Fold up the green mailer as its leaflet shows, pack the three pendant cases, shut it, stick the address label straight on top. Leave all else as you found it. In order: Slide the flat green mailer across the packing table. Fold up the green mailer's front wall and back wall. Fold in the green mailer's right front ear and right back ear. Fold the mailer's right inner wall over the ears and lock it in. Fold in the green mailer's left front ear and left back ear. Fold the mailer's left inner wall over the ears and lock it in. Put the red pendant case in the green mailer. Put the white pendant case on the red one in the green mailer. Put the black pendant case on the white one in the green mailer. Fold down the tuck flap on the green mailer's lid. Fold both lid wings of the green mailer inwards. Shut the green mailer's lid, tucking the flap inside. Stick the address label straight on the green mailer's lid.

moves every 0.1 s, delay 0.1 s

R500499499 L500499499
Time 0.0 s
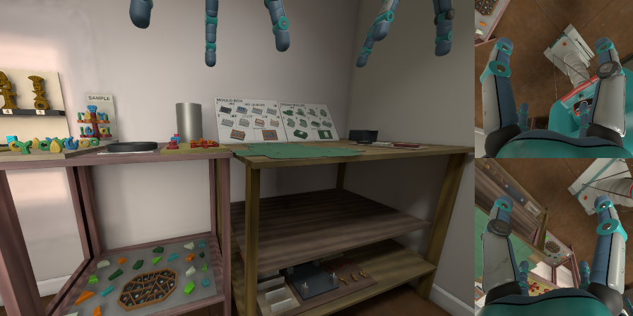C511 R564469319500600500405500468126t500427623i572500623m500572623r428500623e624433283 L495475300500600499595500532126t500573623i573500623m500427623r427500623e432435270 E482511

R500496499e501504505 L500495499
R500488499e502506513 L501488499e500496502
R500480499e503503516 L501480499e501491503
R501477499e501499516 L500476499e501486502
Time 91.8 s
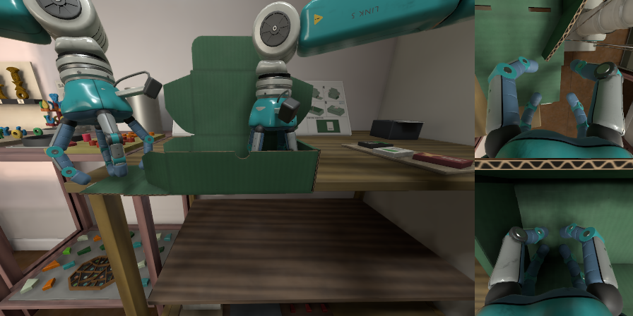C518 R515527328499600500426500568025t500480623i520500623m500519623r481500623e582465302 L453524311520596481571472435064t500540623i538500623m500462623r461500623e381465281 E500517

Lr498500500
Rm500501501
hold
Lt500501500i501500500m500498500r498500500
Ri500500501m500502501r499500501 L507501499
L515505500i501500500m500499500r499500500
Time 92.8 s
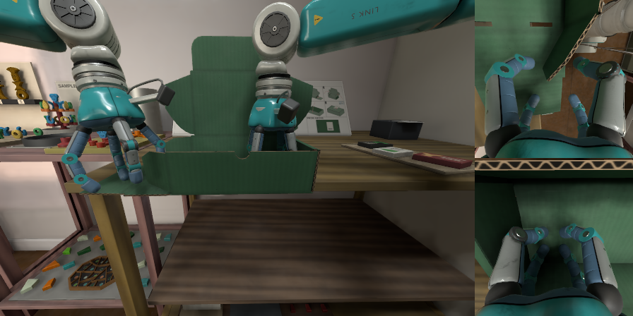C518 R515527328499600500426499568025t500481623i519500623m500519623r480500623e582465302 L457526311520596482571473435071t500543623i542500623m500458622r457500623e384467284 E500517

L503506501499489500500m500498502
Rm500503501 L504505502499485499500m500496503
L504505503498484498500
L504505503498484498500m500495503
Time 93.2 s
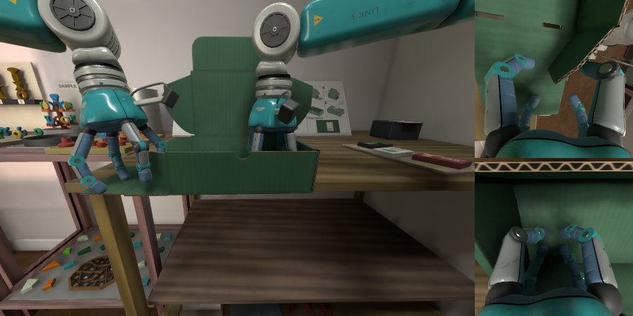C517 R515527328499600500427499568025t500481623i519500623m500519623r480500623e582465303 L458527312521597486580475445070t500543623i542500623m500460621r457500623e384466284 E500517

Ri501500500 L503505504499483498500e498498498
L503505504499483498500m500494503
Ri502500501 L507500506499488498500m500493503
L513495508
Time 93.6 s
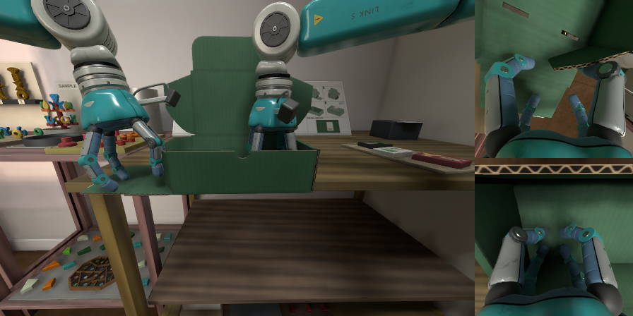C517 R515527328499600500426499568025t500481623i519500623m500519623r480500623e582465303 L459526315524597492592474469070t500543623i542500623m500460622r457500623e384464284 E500517

L519493509m500494502
Rt500499500m500503502 L522494506
L519495503t500501501m500502499
L513497501m500504499
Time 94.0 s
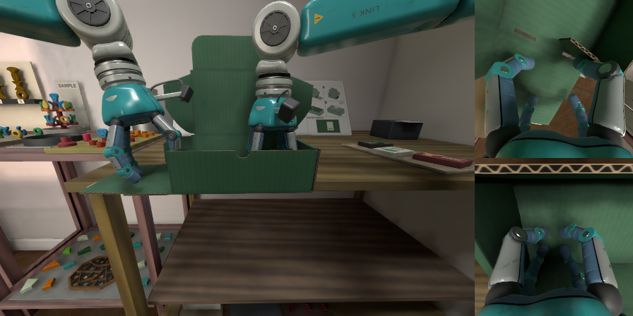C518 R515527328499600500426500568025t500481623i519500623m500519623r480500623e582465302 L465524317526596492592473473076t500542623i542500623m500453625r457500623e389464287 E500517

L498498500m500504498
Rt500501500m500504502 L481498499500502500500t500502500m500502499
L470498500504503502500
L467498503509503504500
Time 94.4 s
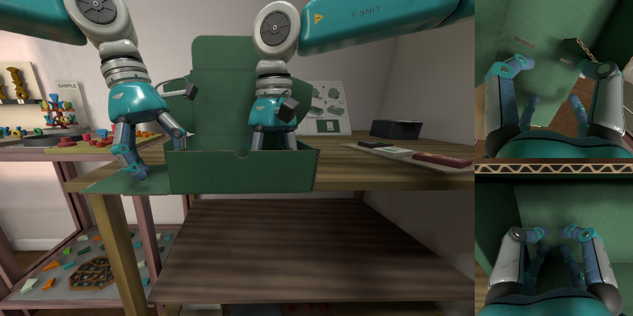C518 R515527328499600500426499568026t500480623i519500623m500519623r480500623e582465302 L465523318526596492592473472072t500543624i542500623m500457623r457500623e389464287 E500517

Ri502500500 L471498506513502506500
L476498508515502507500t500499500
Rm500505501 L480497509517502508500
Ri501500500 L482498510517501508500
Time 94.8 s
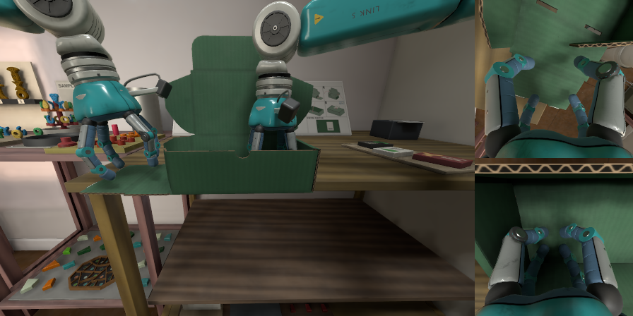C518 R515527328499600500426499568025t500481623i520500623m500519623r480500623e582465302 L452523320518598508593486465073t500544624i542500623m500457623r457500623e381461280 E500517

Ri499500500 L492499523512500505500
Rt500499500r499500501 L506501537505500502500e516502515
Rm500504502 L515506531501501501500e521504519
L517509513
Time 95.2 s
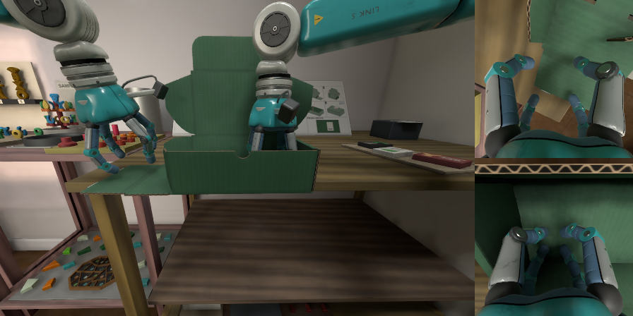C518 R515527328499600500426499568026t500481623i520500623m500520623r480500623e582465302 L449524331510596525593500463073t500543624i542500623m500457623r457500623e382461281 E500517

L511510502500501500500
L504507500501501500500
L502507499501504500500
L503506498500508499500
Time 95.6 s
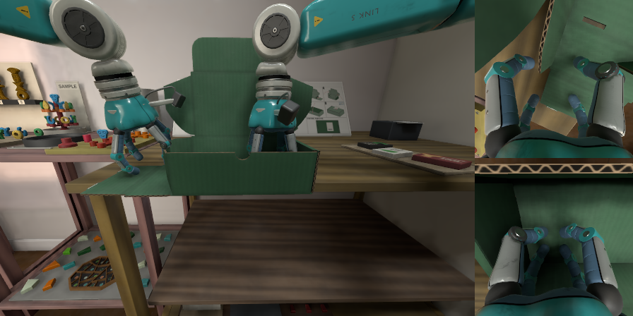C517 R515528328499600500427499568027t500480623i520500623m500520623r481500623e582465303 L453527335510596525592500461073t500543624i542500623m500457623r458500622e387463286 E500517

Rm500503502 L504506498500512499500r498500502
L505505497501516499500
L506505496501518499500r497500503
L505505496500518499500r496500503
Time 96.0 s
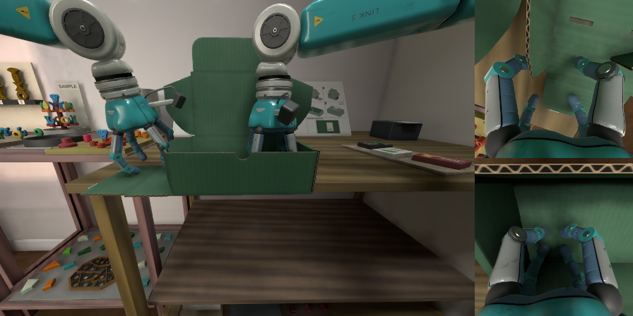C517 R515528328499600501427499568027t500480623i520500623m500520623r481500623e582465303 L455527334514596522584500446073t500543624i542500623m500457623r459500621e386463285 E500517

L505505496500518499500r495500503
Rr498500501 L505506495501518499500r494500503
L505506495501518499500
L504506494500519499500r493500503
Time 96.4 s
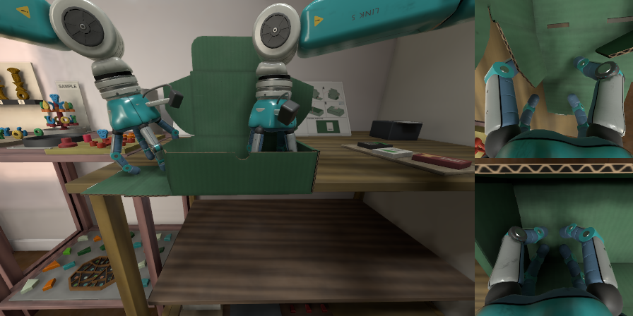C517 R515527328499600501427499568027t500480623i520500623m500520623r481500623e582465303 L457527332520596518567500425073t500543624i542500623m500457623r460500622e386465285 E500517

Rm500503501 L504506494500519499500i501500500r492500502
L504506493500519499500r491500502
L504506493500519499500i502500500r490500502
Rm500502501 L503506493500519499500
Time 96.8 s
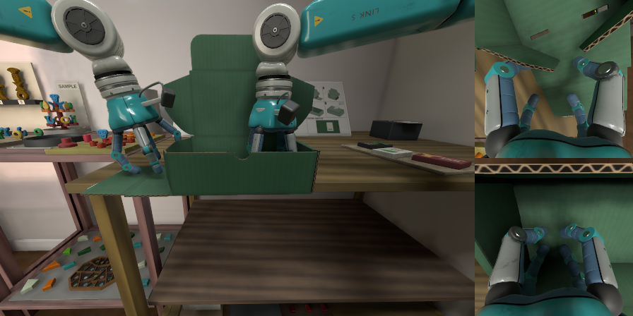C518 R515527328499600500427499568027t500480623i520500623m500520623r481500623e582465302 L458527330523597512544500410073t500543624i542500623m500457623r460500623e385466285 E500517

L502506492500518499500r489500502e498504499
L502506492500519499500r488500502e499505500
L501506492499519499500r487500502e499505500
L501506492499518498500
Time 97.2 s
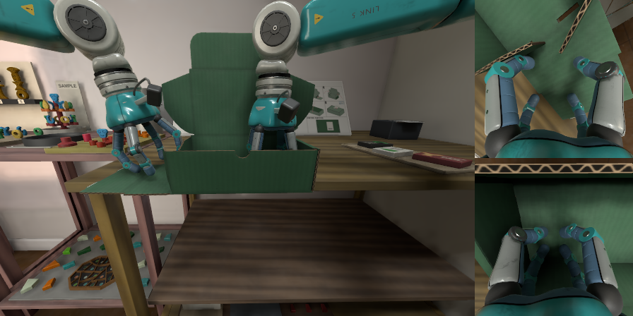C518 R515527328499600501427499568027t500480623i520500623m500520623r481500623e582465302 L459526328525597506522501402073t500543624i542500623m500457623r461500623e386466285 E500517

L502500491500511496500r486500502
Rr497500501 L504493491499503493500r485500501
L510492491499499493500
L517493492
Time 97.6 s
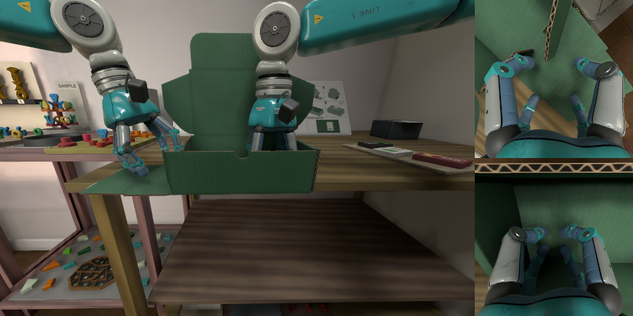C518 R515527328499600500426499568027t500480623i520500623m500520623r481500623e582465302 L460525325530595501502500400073t500543624i543500623m500457623r453500625e384467285 E500517

R501503499 L523494494r501500499
Rm500502502 L524495496i502500501r508500499
L523496497r510500499
L523496498t500504499i504500500m500496500r504500499
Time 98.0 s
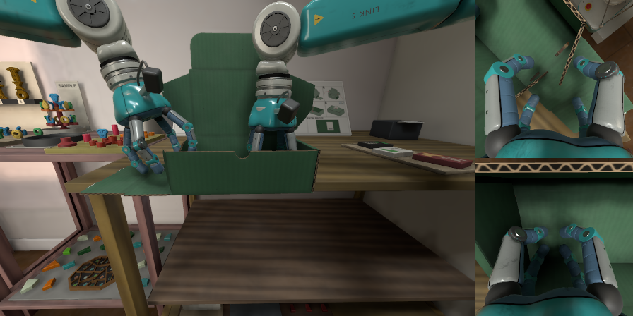C518 R515527328499600500426499568027t500480623i519500623m500520623r480500623e582465302 L469523323533594501503500400073t500543624i544500623m500457623r449500624e388467287 E500517

L523496498t500505500m500495500
L522496499500500499500t500505500i501500500r499500500
L520496499t500509500i505500500m500490500r495500500
L520496500t500506500i501500500m500492500r498500501
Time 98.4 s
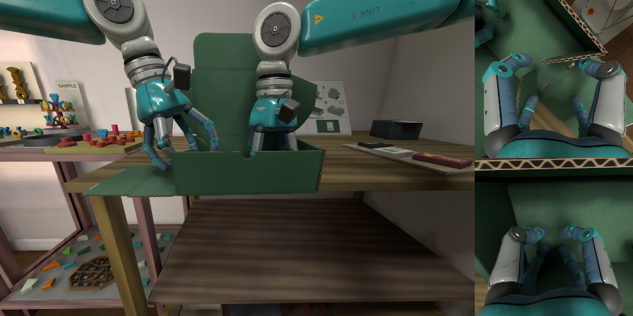C518 R515527328499600500427499568025t500480623i519500623m500518623r479500623e582465302 L478522322533594501503499400077t500546623i547500623m500455623r454500623e395466291 E500517

Rm500505502r499500501 L517497500t500511499i505500500m500487499r494500500
L512498500t500509499m500489499r496500500
L506499499m500490499
Rm500506502r500500501
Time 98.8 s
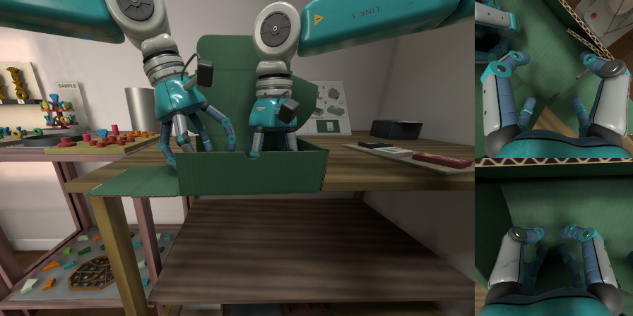C518 R515527328499600500427499568025t500480623i519500623m500518623r479500623e582465302 L485521322534594500503499400093t500554623i551500624m500448624r449500623e400466294 E500517

hold
Rm500507502
Lt500501500i499500500m500496499r501500500
Rr501500500 Lt500493500i492500500m500506500r508500500
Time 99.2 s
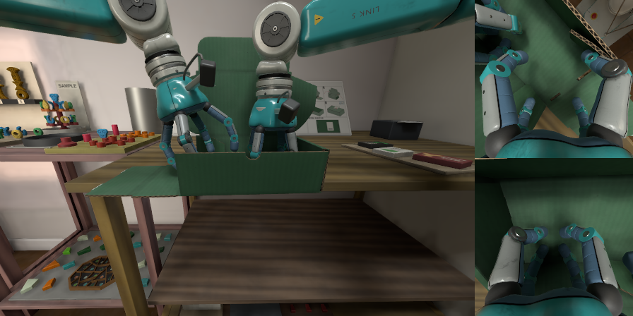C518 R515527328500600500427499568025t500480623i519500623m500519623r479500623e582465302 L485521322534594501503499400095t500555623i552500624m500446624r448500623e401466294 E500517

Lt500483499i479500498m500521498r522500498
Rm500507501 L501499500t500474497i468500494m500534495r533500494
L499499500t500484498i479500496m500524496r521500496
L492499500500500499500t500499500i498500500m500504499r502500500e492497496
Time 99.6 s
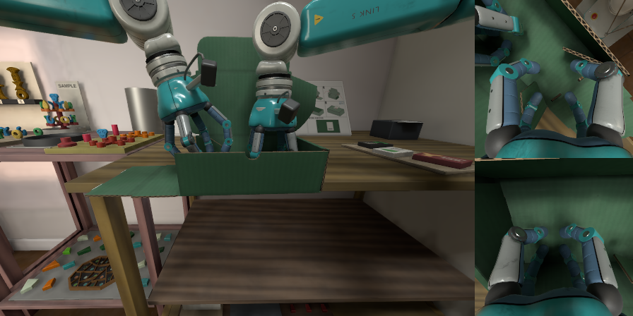C518 R515527328500600500427499568027t500480623i519500623m500520623r479500623e582465302 L485521322534594501503500400050t500534621i528500621m500470621r472500621e401466294 E500517

Rm500505502 L483498499500500497500t500510502i512500503m500489502r487500503
Rm500504502r502500500 L472498499500500495500t500512502i516500503m500484503r484500503
Rm500503502 L465497500500500493500t500510501i514500502m500486502r486500502
L461495499500500492500t500504501i507500501m500492501r493500501
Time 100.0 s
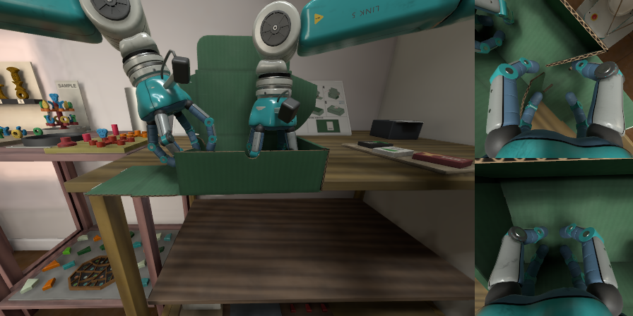C518 R515527328499600500427499568028t500480623i520500623m500522623r480500623e582465302 L477520322539592501503499400065t500542623i537500623m500463623r463500623e393466290 E500517

Rm500503502 L461492498500500491500t500505500i509500500m500491500r491500500
Rm500503502 L463490497500498489500t500507500i510500500m500490500r490500500
Rm500502502r501500501 L465490496499496487500t500501500i503500500m500497500r497500500
L472495494497493488500t500499500i501500500m500499500r499500500
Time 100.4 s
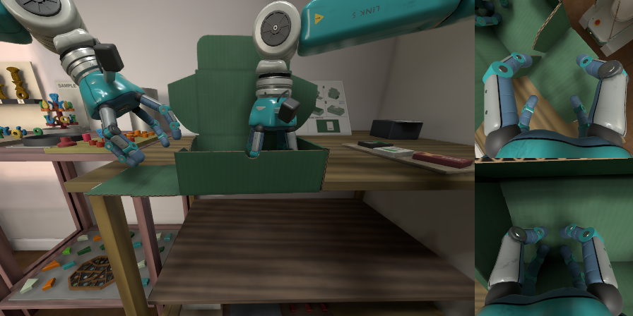C518 R515527328499600500427499568028t500480623i519500623m500521623r481500623e582465302 L462517321551586502505500400081t500548623i546500624m500454623r454500623e377469278 E500517

L480500494495490489500i498500500m500502500r502500500
L486504494494488489500t500496500i496500500m500504500r504500500
Rm500502501 L487505495493488489500t500493499i490500499m500511499r510500499e485501478
L487505494493488489500t500499500i499500500m500502500r501500500e486500478
